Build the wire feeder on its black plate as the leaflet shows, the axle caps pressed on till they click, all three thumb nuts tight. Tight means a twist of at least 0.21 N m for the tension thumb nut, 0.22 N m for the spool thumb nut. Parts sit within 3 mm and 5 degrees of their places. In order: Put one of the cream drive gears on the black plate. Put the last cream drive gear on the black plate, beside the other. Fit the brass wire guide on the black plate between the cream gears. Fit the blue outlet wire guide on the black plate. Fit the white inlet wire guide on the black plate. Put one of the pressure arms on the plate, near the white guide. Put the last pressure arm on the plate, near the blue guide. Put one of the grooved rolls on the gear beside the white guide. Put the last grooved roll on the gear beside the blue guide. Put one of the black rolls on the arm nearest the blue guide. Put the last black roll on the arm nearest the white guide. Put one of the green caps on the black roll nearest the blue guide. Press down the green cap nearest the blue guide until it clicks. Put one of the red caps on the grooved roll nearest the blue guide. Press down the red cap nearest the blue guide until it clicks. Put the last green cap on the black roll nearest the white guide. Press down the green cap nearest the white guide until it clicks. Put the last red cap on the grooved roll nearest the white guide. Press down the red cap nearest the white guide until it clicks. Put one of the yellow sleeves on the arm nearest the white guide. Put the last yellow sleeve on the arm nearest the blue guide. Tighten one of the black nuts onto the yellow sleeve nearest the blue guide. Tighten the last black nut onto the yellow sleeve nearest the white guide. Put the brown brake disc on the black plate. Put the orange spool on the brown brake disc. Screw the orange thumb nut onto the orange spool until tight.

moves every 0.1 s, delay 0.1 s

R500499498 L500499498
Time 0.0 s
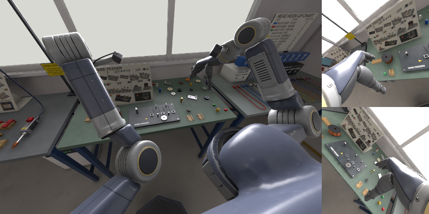C544 R544571359500600500448500586096t515488623i521606624m504606625r487607622l472604602e600570297 L435575337500600500552500414096t515512623i521394624m504394625r487393622l472396602e482577272 E468543

R499496498 L500496498
R499489498e500491501 L500490498e499490500
R500481499e500482500 L499482498e500482500
R500478498e500479500 L499478498e500479500
R500479498e500481501 L500479498e499480500
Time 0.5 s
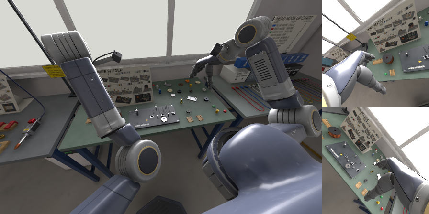C544 R544570359500600500448500586096t515488623i521606624m504606625r487607622l472604602e600571297 L435574337500600500552500414096t515512623i521394624m504394625r487393622l472396602e482577272 E468543

R499484498e500484500 L500484499e499484500
R499492499 L499493499e499493500
R500498499 Le500498500
hold
L500498498
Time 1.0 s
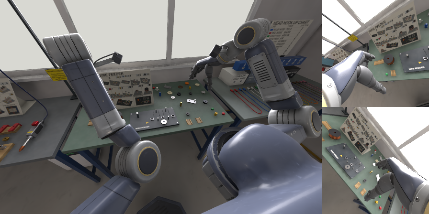C544 R544571359500600500448500586096t515488623i521606624m504606625r487607622l472604602e600570297 L435575337500600499552500414096t515512623i521394624m504394625r487393622l472396602e481577272 E468543

hold
hold
L499499499
L497498499501500500500
L493496500502500500500e494502503
L489494501503500501500e488503506
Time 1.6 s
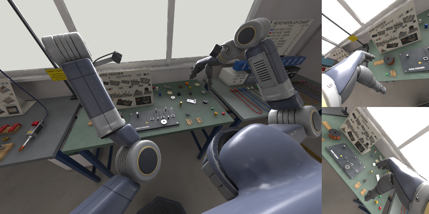C544 R544571359500600500448500586096t515488623i521606624m504606625r487607622l472604602e600570297 L434575337500600500552500414096t515512623i521394624m504394625r487393622l472396602e481577272 E468543

L485493501503500501500e485504507
L481492501504500501500e483505507
L478491502505500502500e480505508
L476489502506500503500e477506508
L474488501506500503500e473507508
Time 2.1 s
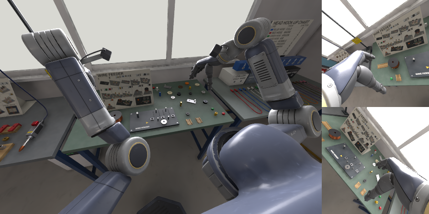C544 R544571359500600500448500586096t515488623i521606624m504606625r487607622l472604602e600570297 L425571339497600507552507415096t515512623i521394624m504394625r487393622l472396602e473579276 E468543

L471487500506501504500e468507508
L468488499506502505500e464509507
L467489498505502505500e461510505
L466489497505502505500e458509503
L466490496504503506500e456509500
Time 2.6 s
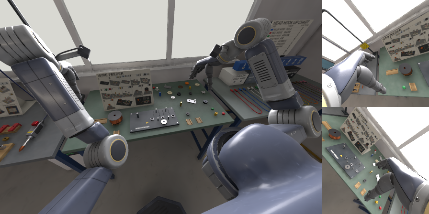C544 R544571359500600500448500586096t515488623i521606624m504606625r487607622l472604602e600570297 L409564341489598517548520415096t515512623i521394624m504394625r487393622l472396602e454584280 E468543

L466493493503504507500e454509497
L466496491502504507500e453511493
L466499489501505507500e451510489
L467503487499506507500e450511484
L468508485497506507500e451512479
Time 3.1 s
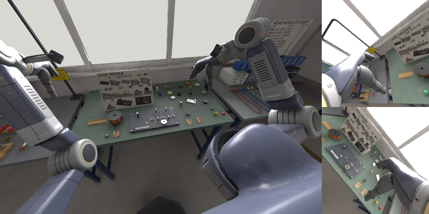C544 R544571359500600500448500586096t515488623i521606624m504606625r487607622l472604602e600570297 L391561339479595522540529413096t515512623i521394624m504394625r487393622l472396602e429589277 E468543

L468513483495507507500e452511475
L468516480494508507500e454511470
L467520476492508506500e457510466
L467524473491509505500e460509463
L468527470490509505500e462508459
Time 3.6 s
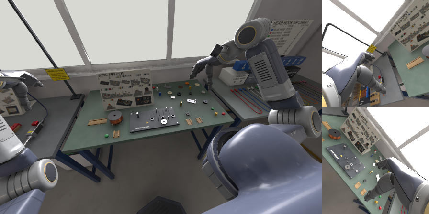C544 R544571359500600500448500586096t515488623i521606624m504606625r487607622l472604602e601570297 L373568330468593518523526406096t515512623i521394624m504394625r487393622l472396602e402595262 E468543

L469530467489509505500e466508456
L470532463488510503500e471507454
L472534461488510501500e476506453
L475534459489510500500e480506452
L479535457490510498500e485506452
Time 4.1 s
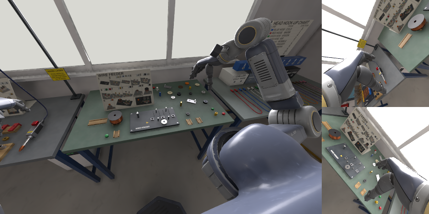C544 R544571359500600500448500586096t515488623i521606624m504606625r487607622l472604602e601571297 L354587310462592502502504400096t515512623i521394624m504394625r487393622l472396602e385599238 E468543

L483536455491509496500e490506452
L487535455493508495500e494505453
L491534456494508493500e497505454
L495532457495507492500e500503457
L499530458496506492500e504503460
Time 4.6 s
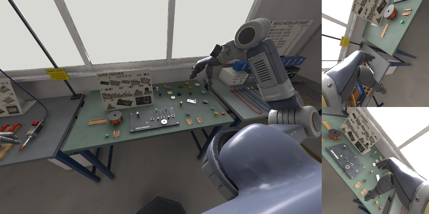C544 R544571359500600500448500586096t515488623i521606624m504606625r487607622l472604602e601571298 L345607286468595494484488402096t515512623i521394624m504394625r487393622l472396602e379603211 E468543

L502528460497506492500e507504462
L504525463499505491500e508503465
L506522466500505491500e509503468
L508520469501504492500e510503472
L509518472502503492500e511503475
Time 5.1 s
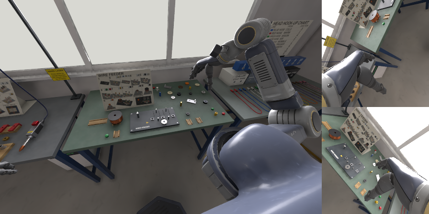C544 R544571359500600500448500586096t515488623i521606624m504606625r487607622l472604602e601571298 L347622265482598493471488405096t515512623i521394624m504394625r487393622l472396602e383605190 E468543

L509515475502502493500e511502478
L509512478502502493500e510501481
L508510482502502494500e509501484
L507508485502501495500e508501487
L506506488502501496500e507501490
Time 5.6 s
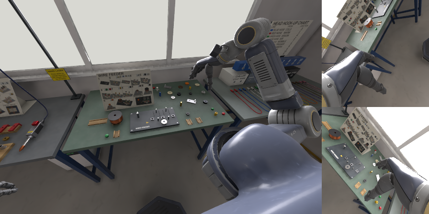C544 R544571359500600500448500586096t515488623i521606624m504606625r487607622l472604602e601571298 L351630253494600497466495406096t515512623i521394624m504394625r487393622l472396602e389607178 E468543

L505504491502500497500e505501492
L504503494501500498500e503500495
hold
hold
hold
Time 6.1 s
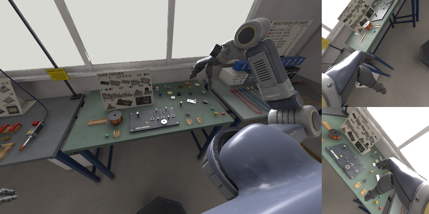C544 R544571359500600500448500586096t515488623i521606624m504606625r487607622l472604602e601570298 L354633248500600500465500406096t515512623i521394624m504394625r487393622l472396602e392607174 E468543

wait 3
L501499498
hold
L501499498
hold
hold
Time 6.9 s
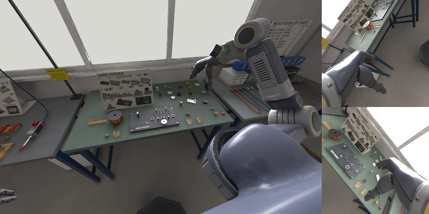C544 R544571359500600500448500586096t515488623i521606624m504606625r487607622l472604602e601571298 L354633248500600500465500406096t515512623i521394624m504394625r487393622l472396602e392607173 E468543

hold
B500497501
B501490502
L501499500 B503482504
B504473505
B505465507
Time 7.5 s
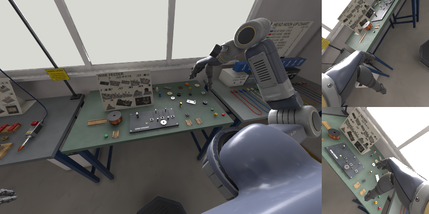C544 R544570359500600500448500586096t515488623i521606624m504606625r487607622l472604602e602571299 L355633248500600500465500406096t515512623i521394624m504394625r487393622l472396602e393607175 E468543

B506458509
B507452510
B508446511
B509442512
B509439513
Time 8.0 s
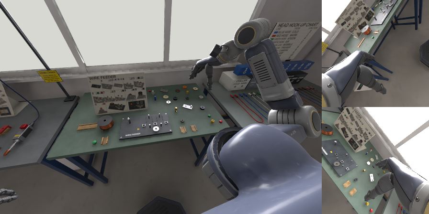C544 R544571359500600500448500586096t515488623i521606624m504606625r487607622l472604602e601571298 L355633248500600500465500406096t515512623i521394624m504394625r487393622l472396602e392607174 E468543

B509437513
B509436513
B509436513
B509437513
B509440513
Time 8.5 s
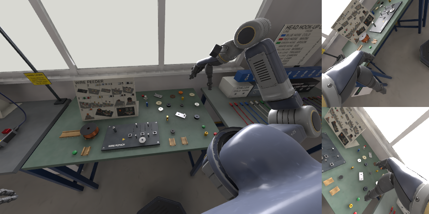C544 R544571359500600500448500586096t515488623i521606624m504606625r487607622l472604602e603571301 L354633248500600500465500406096t515512623i521394624m504394625r487393622l472396602e395607175 E468543

B508444512
B508448511
B507454509
B506461508
B504468507
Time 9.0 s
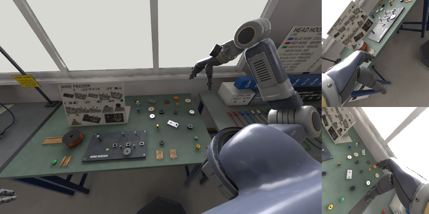C544 R544571359500600500448500586096t515488623i521606624m504606625r487607622l472604602e600570297 L354633248500600500465500406096t515512623i521394624m504394625r487393622l472396602e391607173 E468543

B503476505
B502485503
hold
hold
hold
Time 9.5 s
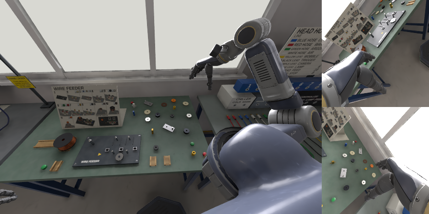C544 R544571359500600500448500586096t515488623i521606624m504606625r487607622l472604602e599570297 L354632247500600500465499406096t515512623i521394624m504394625r487393622l472396602e391607173 E468543

hold
hold
hold
hold
hold
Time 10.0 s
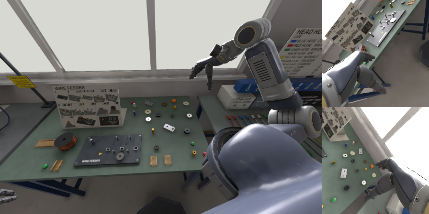C544 R544571359500600500448500586096t515488623i521606624m504606625r487607622l472604602e601571298 L354633248500600500465500406096t515512623i521394624m504394625r487393622l472396602e392607173 E468543

hold
hold
Ri498500500m500487500r500495501
Ri496500500m500461491r500472499l501485506
Ri495500500m501444468r501440477l505454502
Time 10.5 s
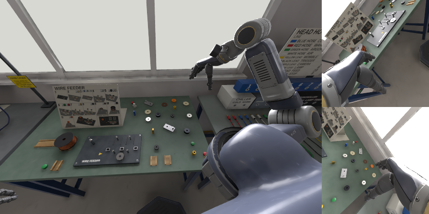C544 R544571359500600500448500586096t515488623i521606624m504603625r487606622l472604602e601571298 L354633248500600500465500406096t515512623i521394624m504394625r487393622l472396602e392607174 E468543

Rm502454454r502442452l507437477
Ri498500500m502477460r505467448l506453454
Rm501494479r503492468l504481457
Rr500499492l500499479
Rr500500498l501500496
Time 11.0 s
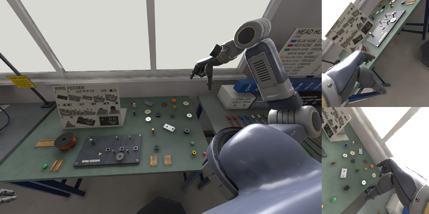C544 R544571359500600500448500586072t515488623i516605624m506544576r490540570l478538566e601571298 L354633248500600500465500406096t515512623i521394624m504394625r487393622l472396602e392607174 E468543

R497503501500499500500t500506501i500494501r499500498l501501498
R489512505500497500500t500512501i500489501
R479522510500496500500t500513501i500488501r500500498
R471531515500494500500t500513500i500487500
R467535517500493500500t500503500i500497500e487516516
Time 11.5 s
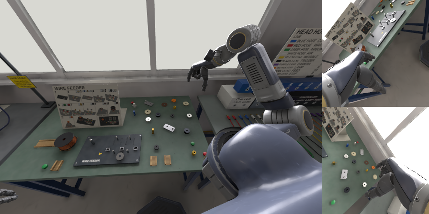C544 R540574361500600500446500584059t515496624i516596625m506544575r490540567l479539560e598574301 L354633248500600500465500406096t515512623i521394624m504394625r487393622l472396602e392607174 E468543

R466536518501493500500t500512500i500487500m500500498r500500498l500500498
R466536517501493500500t500505500i500496500m500500499r499500500l500500499
R466536517501492501500t500513500i500488500m500500499r500500499l500500499
R466536518501492501500t500499500i500502500m500500501r500500501l500500501
R466537518500493500500t500498500e479514516
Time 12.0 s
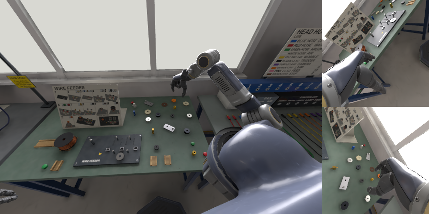C544 R520596372500600500434500575037t515511624i516582625m506544573r490540565l479539559e589583311 L354633248500600500465500406096t515512623i521394624m504394625r487393622l472396602e392607173 E468543

R466537517500493500500e478512516
R466536517501493501500e476513515
R466536518501493501500e474513515
R466536518501493500500e472511515
R466536518501493500500
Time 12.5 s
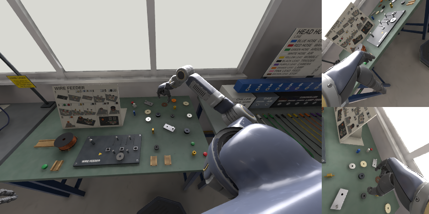C544 R500617383500600499424501565040t515509624i516584625m506544574r490540566l478539560e577591319 L354633248500600500465500406096t515512623i521394624m504394625r487393622l472396602e392607173 E468543

R466536518501493501500
R466536518501493501500
R466535519501493500500
R468534518501493500500
R472533515501494501500
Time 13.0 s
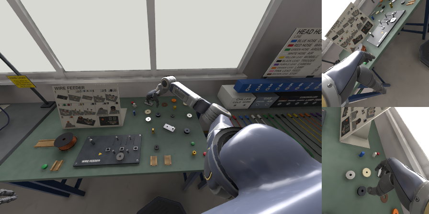C544 R481638393501600499415501553040t515509624i516584625m506544574r490540566l478539560e558596327 L355633247500600500465500406096t515512623i521394624m504394625r487393622l472396602e392607173 E468543

R479529511501496501500e470502505
R488521507501498501500
R496513504501499501500
R500506501
hold
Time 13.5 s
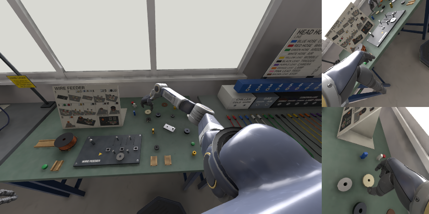C544 R471653399500600500411500546040t515509624i516584625m506544574r490540566l478539560e544598329 L355633247500600500465500406096t515512623i521394624m504394625r487393622l472396602e393607173 E468543

hold
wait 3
R501498499
hold
hold
hold
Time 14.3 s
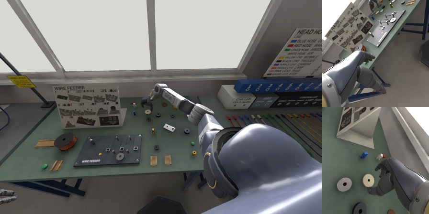C544 R471653399500600500411500547040t515509624i516584625m506544574r490540566l478539560e544598329 L355633247500600500465500406096t515512623i521394624m504394625r487393622l472396602e393607173 E468543

R501500499
R501502499
R502505499
R501505499
R501505499
R501505499
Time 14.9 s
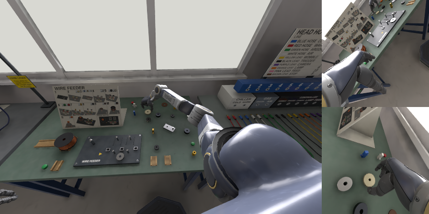C544 R471655399500600500411500547040t515509624i516584625m506544574r490540566l478539560e544599329 L355633247500600500465500406096t515512623i521394624m504394625r487393622l472396602e393607173 E468543

R501505499
R501505499
R501505500
R501505500
R502505499
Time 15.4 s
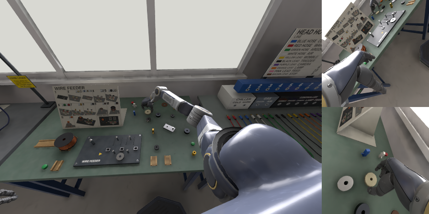C544 R471658399500600500411500546040t515509624i516584625m506544574r490540566l478539560e543600328 L355633247500600500465500406096t515512623i521394624m504394625r487393622l472396602e393607173 E468543

R502505499
R501504500
R501504500
R501505499
R501505499
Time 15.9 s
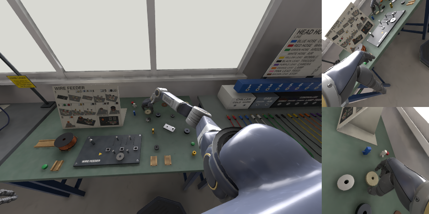C544 R471661400500600500411500547040t515509624i516584625m506544574r490540566l478539560e542601328 L355633247500600500465500406096t515512623i521394624m504394625r487393622l472396602e393607173 E468543

R501505499
R501505499
R501505499
R501507499t500501500
R501500499i499500500
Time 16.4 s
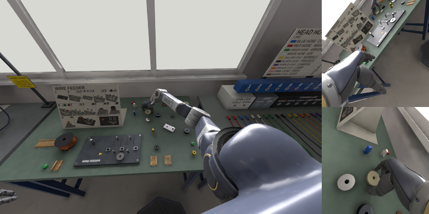C544 R471663400500600500412500547041t515508624i515584625m506544574r490540566l478539560e540602328 L355633248500600500465500406096t515512623i521394624m504394625r487393622l472396602e393607174 E468543

hold
hold
hold
hold
hold
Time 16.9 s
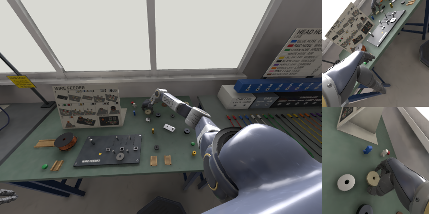C544 R471663400500600500411500547040t515509624i515584625m506544574r490540566l478539560e541602328 L355633247500600500465500406096t515512623i521394624m504394625r487393622l472396602e393607173 E468543

Rt500506500i501493500
Rt500511500i501488500
Rt500511500i501488500
Rt500510500i500495500
Rt500501500
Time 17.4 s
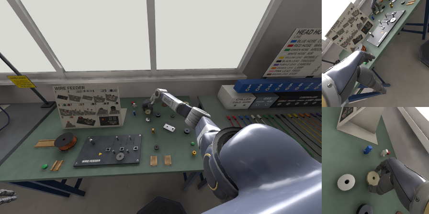C544 R471662400500600500412500547029t515517625i515576626m506544574r490540566l478539560e541602328 L355633248500600500465500406096t515512623i521394624m504394625r487393622l472396602e393607173 E468543

Rt501508498i501489498m500500498r500501498l500500498
Rt501516497i502481496m500500497r500500497l501500497
Rt501520496i502478495m500500497
Rt501522496i502477495m500500497r500500497l501501497
Rt501522495m500500497r500500497
Rm500500497l500500498
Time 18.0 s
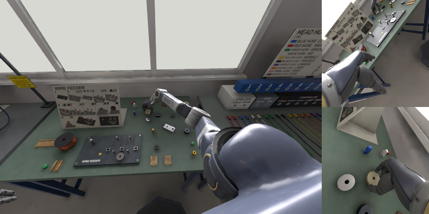C544 R471662400500600500412500547027t515517624i515574625m506544571r490540563l479539556e541602328 L355633247500600500465500406096t515512623i521394624m504394625r487393622l472396602e393607173 E468543

Rm500500497r500500497l500500498
hold
R501495499m500500497r500501497l500501498
R501482499
R500468497m500500497r500501498l500501498
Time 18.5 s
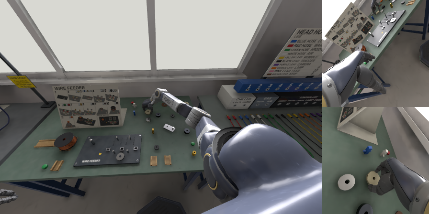C544 R471662399500600500411500547027t515518624i514574625m506544567r490540559l479540553e541602328 L355633247500600500465500406096t515512623i521394624m504394625r487393622l472396602e393607173 E468543

R497458489500502500500
R491459479499505500500e516489503
R485472466499507500500m500501499r499501499l500501499
R480486457500509499500
R478496452500510500500
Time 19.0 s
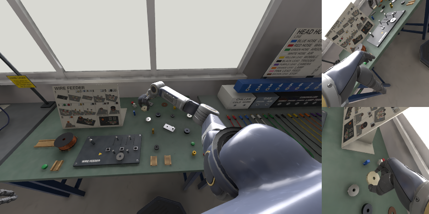C544 R466643388500600500416500554027t515518624i514574625m506544563r490542556l478542551e549598329 L355633247500600500465500406096t515512623i521394624m504394625r487393622l472396602e392607173 E468543

R477499452499511500500
R478500452499511500500e494507497
R478500452499511500500e489507498
R478500452499510500500e483508498
R478501452500510500500t500521496r500501499e479509498
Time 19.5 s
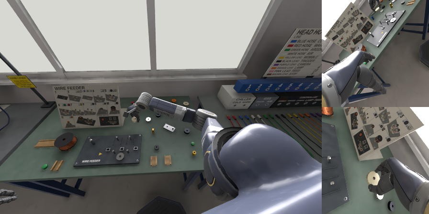C544 R453643362500600500429500570027t515518624i514574625m506545563r490542556l478542551e548603326 L355633248500600500465500406096t515512623i521394624m504394625r487393622l472396602e393607173 E468543

R478501452500511500500e474508499
R478500452499511500500e469507498
R478500452499510500500e465505497
R478500452500510500500e462504495
R478501452500511500500e458504493
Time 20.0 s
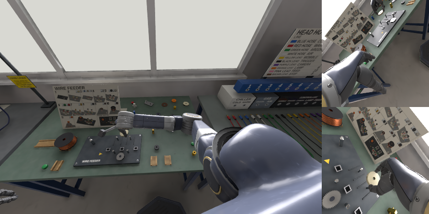C544 R440643335500600499444501583027t514517624i514574625m506545563r490543556l478542551e534607325 L355633248500600500465500406096t515512623i521394624m504394625r487393622l472396602e393607173 E468543

R479502455500510500500e458503490
R483507461500509500500e464504488
R488511470500507500500
R494514483
R498512494
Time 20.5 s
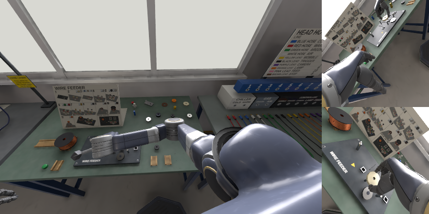C544 R430647315500600500458500591027t514517624i514574625m506545563r490543556l478542551e514610320 L355633248500600500465500406096t515512623i521394624m504394625r487393622l472396602e393607174 E468543

hold
R501501499
hold
hold
R501500501
R501500502500501500500
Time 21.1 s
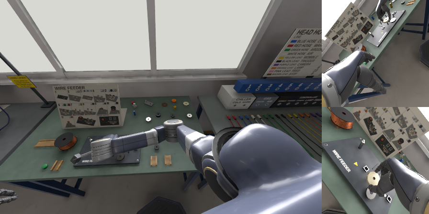C544 R429650314500600500458500591027t514517624i514574625m506545563r490543556l478542551e513611318 L355633248500600500465500406096t515512623i521394624m504394625r487393622l472396602e393607173 E468543

R501501502
R501503501
R501505500
R501505499
R501504499
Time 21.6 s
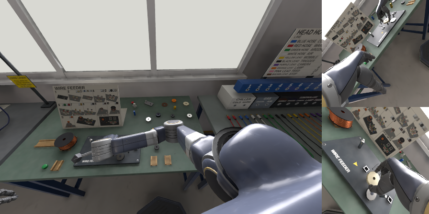C544 R429651315500600500459500591027t514517624i514574625m506545563r490543556l478542551e513612318 L355633248500600500465500406096t515512623i521394624m504394625r487393622l472396602e393607173 E468543

R501504500
R502505500
R502505500
R501505500
R501505499
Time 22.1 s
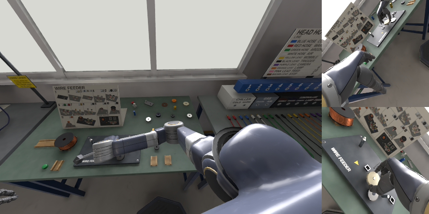C544 R429654314500600500459500591027t514517624i514574625m506545563r490543556l478542551e514613317 L355633248500600500465500406096t515512623i521394624m504394625r487393622l472396602e393607173 E468543

R501504499
R501504500
R502505500
R502505500e501499501
R501504500t500514498i502486498
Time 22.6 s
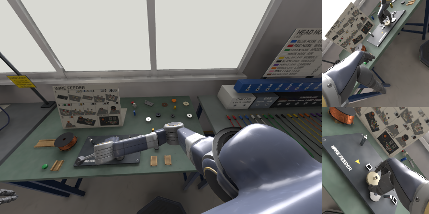C544 R429657314500600500459500591027t514517624i514574625m506545563r490543556l478542551e514614316 L355633248500600500465500406096t515512623i521394624m504394625r487393622l472396602e393607173 E468543

R501504500t500502500i500498500
R501504499t500499500i500501500
Rt500498500i500502500
Rt500497500i500504500
Rt500495500i500507500m500500502r500499502l500499501
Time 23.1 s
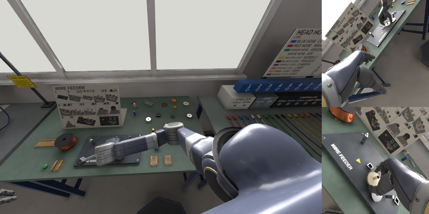C544 R428659315500600500459500591031t514515624i514576625m506545563r490543556l478542551e514614316 L355633248500600500465500406096t515512623i521394624m504394625r487393622l472396602e393607174 E468543

Rt501496500i501508500m500499506l501497503
Rt501498500i501508500m500500506r500500505l500499504
Rt501500500i501506500m500500506r500499504l501498504
R502495500i501504500m500500505r500499507l501499506
R502481500m500499504l501499504
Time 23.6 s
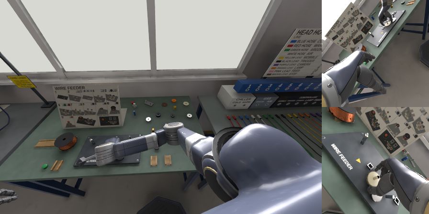C544 R428660315500600500459500591038t515511624i515583625m506544569r490542560l478540554e514614316 L355633248500600500465500406096t515512623i521394624m504394625r487393622l472396602e393607174 E468543

R504467502i500499500m500499503r500499504
R510460507500501500500i500497500r500500502l500500501e501486512
R519465516500503500500t500498500i500499500m500500501r500500501l500500501e510487514
R531481526500504500500e526496511
R539494533499505500500e538503507
